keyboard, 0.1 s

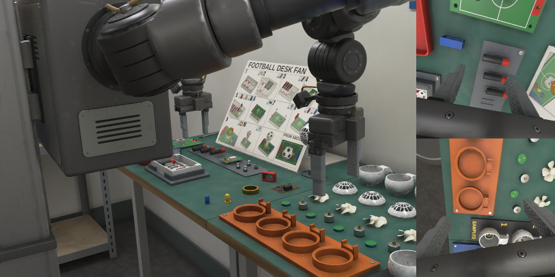R 208 318 878, 0 100 0, 67 0 74, 110. L -66 399 1609, 0 100 0, 87 0 50, 61. Base. Camera 469, -2 25 97, 100 6 0

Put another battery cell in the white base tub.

L> d2 f5 w2
